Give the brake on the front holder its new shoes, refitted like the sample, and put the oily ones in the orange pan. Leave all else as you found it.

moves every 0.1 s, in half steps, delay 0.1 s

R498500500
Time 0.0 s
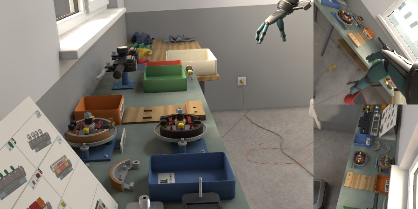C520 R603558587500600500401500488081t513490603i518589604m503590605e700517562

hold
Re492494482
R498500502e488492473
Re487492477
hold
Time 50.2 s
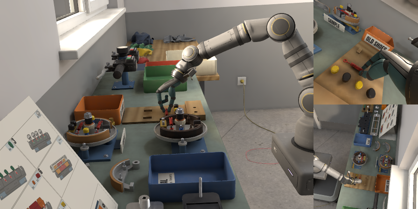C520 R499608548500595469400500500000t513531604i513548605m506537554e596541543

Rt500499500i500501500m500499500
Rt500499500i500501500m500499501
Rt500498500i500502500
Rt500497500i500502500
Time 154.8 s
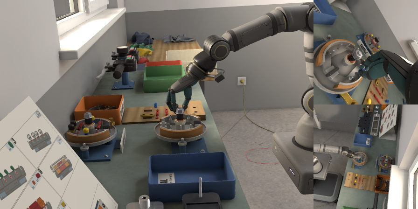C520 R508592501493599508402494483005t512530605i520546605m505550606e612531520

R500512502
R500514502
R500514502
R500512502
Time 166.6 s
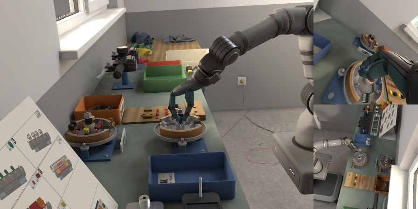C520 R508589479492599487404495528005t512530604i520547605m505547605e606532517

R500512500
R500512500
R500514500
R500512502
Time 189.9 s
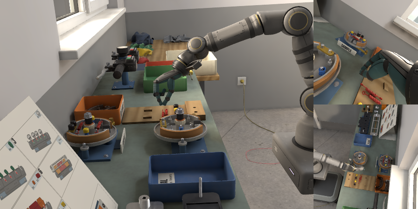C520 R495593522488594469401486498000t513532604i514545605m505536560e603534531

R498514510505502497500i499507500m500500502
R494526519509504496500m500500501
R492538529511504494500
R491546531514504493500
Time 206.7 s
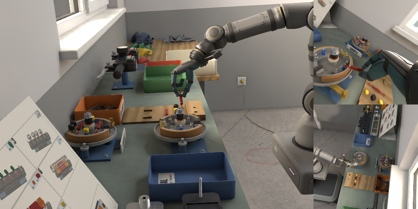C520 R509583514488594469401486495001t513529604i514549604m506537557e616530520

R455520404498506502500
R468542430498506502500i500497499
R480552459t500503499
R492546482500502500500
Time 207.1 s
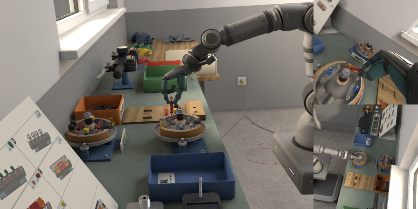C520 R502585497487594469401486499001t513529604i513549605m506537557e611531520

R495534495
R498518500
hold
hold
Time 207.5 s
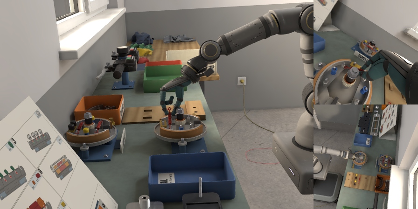C520 R501591495486594469401486499001t513529604i513548604m506537557e608532521

hold
hold
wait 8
R500502502496500499500
R499502506490500500500
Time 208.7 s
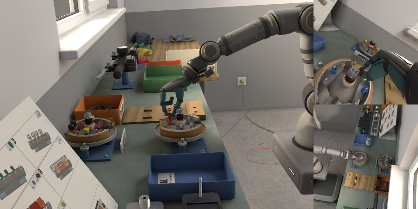C520 R501591495486594469401486499001t513529604i513548604m506537557e608532521

R500500508484498500500
R497498512478498499500
R497496512473498500500
R497494514469498499500
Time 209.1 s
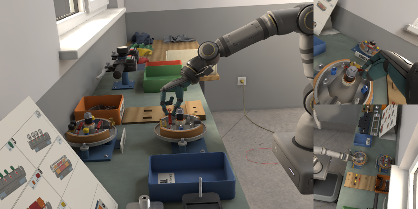C520 R501591496487591460401486500001t513529604i513548604m506537557e608532522

R497494512469498499500
R498494510469498499500
R499496506471498500500
R502500500471498500500
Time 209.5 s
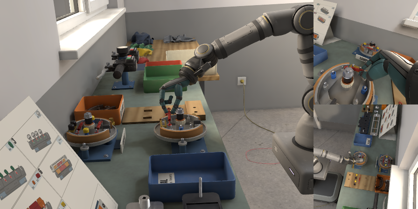C520 R500590497488582444401487502001t513529604i513548604m506537557e606532524

R503506497473498500500e491504521
R504512493473498500500
R504510493480498500500
hold
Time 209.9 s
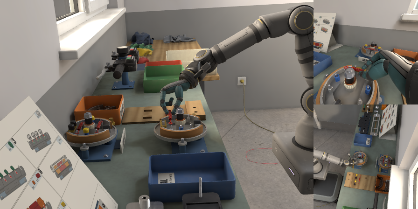C520 R501591496489572431401487503001t513529604i513548604m506537557e604533527

R500502498
R500500500498500502500
hold
hold
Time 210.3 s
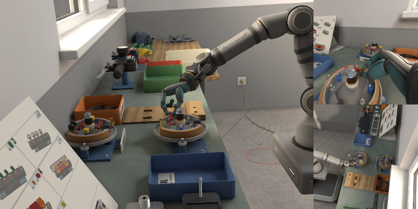C520 R501592495489569429401487503001t513529604i513548604m506537557e604533528

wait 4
R498502502498502498500
R498506500497502493500
R498510500497502493500
R500512500
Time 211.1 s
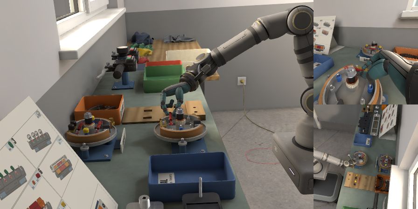C520 R501592495489569428401488504001t513529604i513548604m506537557e603533529

R500512500498502498500
R500514500
hold
R500506502
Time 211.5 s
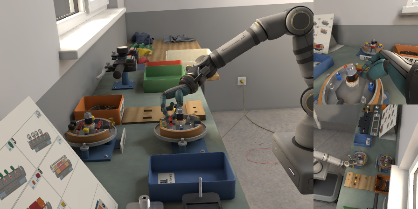C520 R501594495490568427401490505001t513529604i513548604m506537557e603534529

R500502502
hold
hold
hold
R500488500
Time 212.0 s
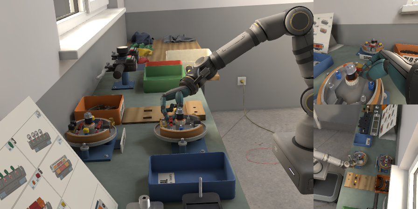C520 R501595495490568427401490505001t513529604i513548604m506537557e602534529

R500478500
R500478500
hold
hold
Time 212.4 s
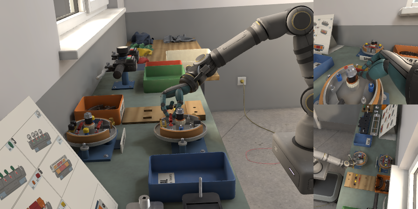C520 R501593495490568427401490505001t513529604i513548604m506537557e603534529

hold
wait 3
R500498502502500498500
R498496502506500499500
R498496502509500498500
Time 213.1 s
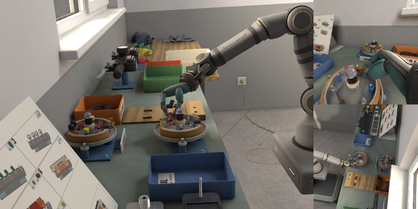C520 R501592495490568428401491505001t513529604i513548604m506537557e603533528

R498496502511500496500
R498498500509500496500
R500502500507500497500
R500506500
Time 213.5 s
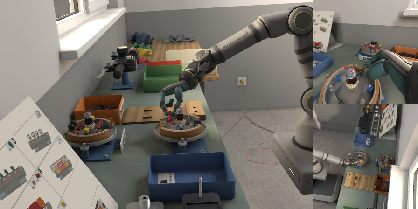C520 R501592495491573432400492504001t513529604i513548604m506537557e604533527

R500508500502500500500
R500508500502500500500
R500504498
R500502498
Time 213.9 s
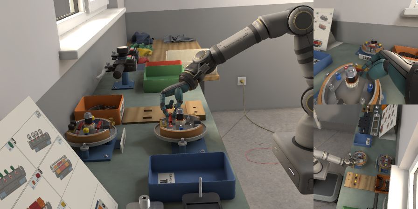C520 R501593495491574433400492504001t513529604i513548604m506537557e604533527

R498502500
R498504502496500499500
R500506502492500500500
R499506504490500500500
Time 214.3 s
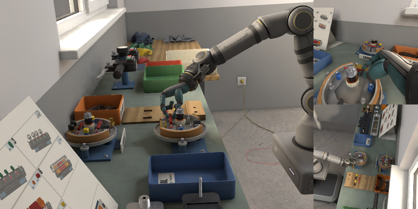C520 R501594495492573432400492504001t512529604i513548604m506537557e603534528

R499508504487500501500
R499506504490500500500
R500504502
hold
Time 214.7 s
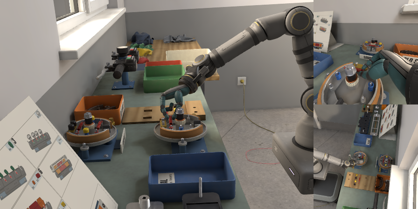C520 R501595495491569428400492504001t512529604i513548604m506537557e602534529

hold
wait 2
Rt500501500i500498500
Rt499500500i500499500
R500490500t500499500i500501500
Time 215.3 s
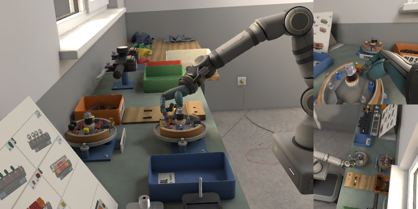C520 R501595495492569428400493505001t512529604i513549605m506537557e602534529

R500476500t500499500i500502500
R500458500
R500446502
R499450522504500501500t501499500m500500502
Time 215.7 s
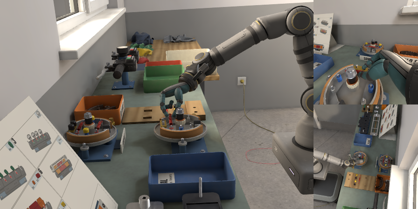C520 R501591495491569428400492505003t512528604i513550605m506537557e603533528

R498468557514498501500t501498500i500501500
R496494593525496499500i499502500
R495514618533494501500m499500502
R495530628534494501500
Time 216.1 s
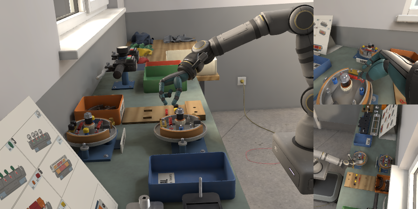C520 R501585503492573433400492503005t513526604i513551605m506537559e605533528

R494538630536494502500m500500502
R494542630536496502500m500500502
R494546630536496502500
R494548620534496501500
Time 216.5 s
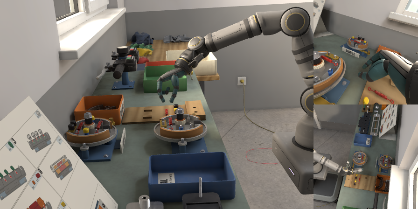C520 R499591526493586450400490498006t513526604i513552605m505537561e602535533

R496546602528496502500
R496540573522498503500
R498532549514498501500
R498520526
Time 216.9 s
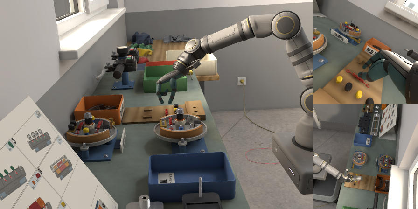C520 R499600545493594465401490494006t513526604i513553605m505537562e598538538

R500510510
hold
hold
hold
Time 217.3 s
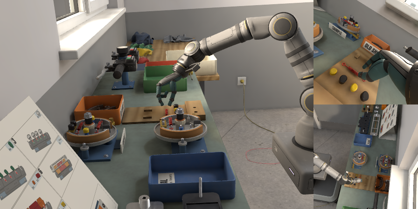C520 R498603548493595468401490493006t513526604i513553605m505537562e597539540

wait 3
R500514500
R500528498500502502500
R500536498
R500530498
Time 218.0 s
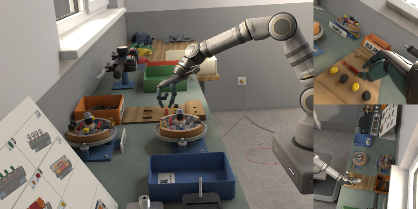C520 R498605548492595468401489493006t513526604i513553605m505537562e597539540

R500518500
hold
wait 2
Rt499504500i500496500
hold
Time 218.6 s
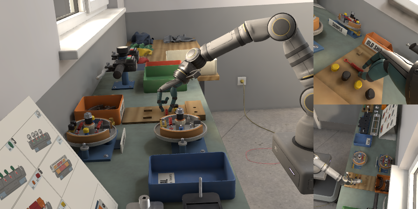C520 R499608548492594468401489493006t513527604i513553605m505537562e596540541

hold
Rt500504500i501496500
Rt500501500i500499500
Rt500505498i501495498m500500499
Rt500507497i501493497m500500497
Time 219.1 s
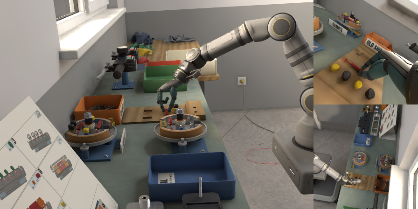C520 R499608548492594468401489494001t513529605i513549606m505537562e596539541

hold
Rt500507498m500500497
Rm500500497
hold
hold
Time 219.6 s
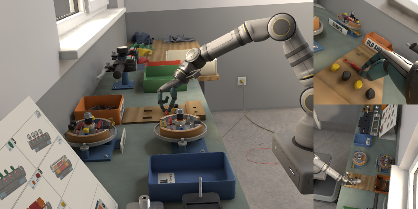C520 R499608547492594468401489493000t513530604i513548605m505537558e596540541

R498492500m500500497
R498480498
R504460482t500506499i501495499
R510444463500502498500t500504499i500497499
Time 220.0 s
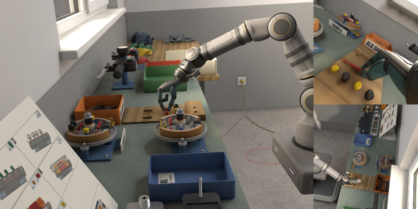C520 R498606547492594468401489494000t513530604i513548605m505537555e596539540

R518432436m500500501
R524426417500504498500
R529428404m500500502
R531430398500504498500
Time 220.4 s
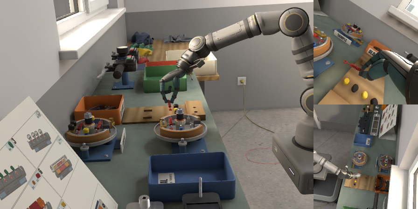C520 R502595536492595469401490495000t513530604i513549605m505537556e602535533

R531438394501502496500t501504499i501496499
R530444390499504496500t501505499i501495499
R533454386t501506498i501494498m500500499
R533466386499504496500i501493498
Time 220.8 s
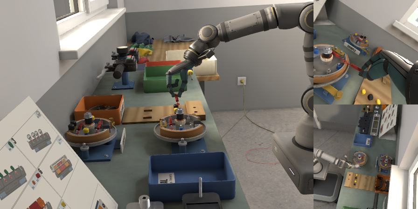C520 R508584517493595469400492497000t513530604i514549605m505537557e612531523

R533490388t501507498m500500498
R529518398499502496500
R521540425m500500498
R512550455t501506498
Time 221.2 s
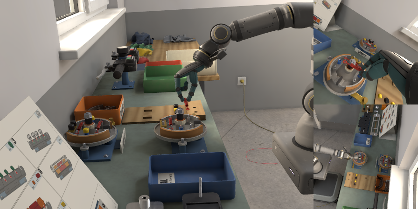C520 R513583498494595469400494499000t513530604i514548605m505537555e619530517

R504544480t501504499i500496499m500501500
R501532494500502500500t501503499i500497499m500500502
R500518500
Rm500499502
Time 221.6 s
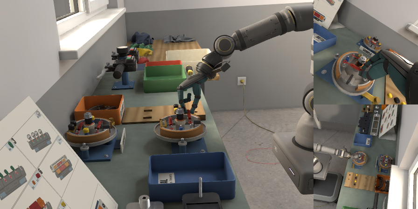C520 R515590494494595469400494500001t513530604i513549605m506537555e619530517

hold
hold
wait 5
R500502502494498501500
R501508504484494500500
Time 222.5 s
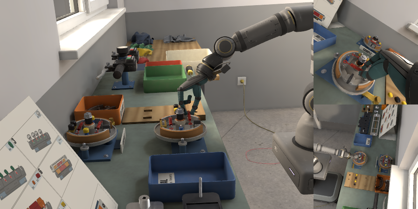C520 R515591494494595469400494500000t513530604i513549605m506537556e619530517

R501512506479492502500
R499512506
R499512504492498500500
R500514502
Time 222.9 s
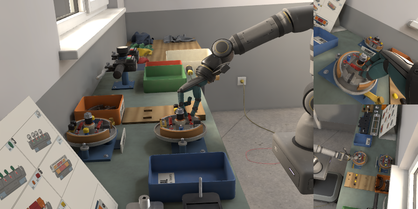C520 R515593495495592460400493497000t513530604i513549605m506537556e618530518

R500512502
hold
hold
hold
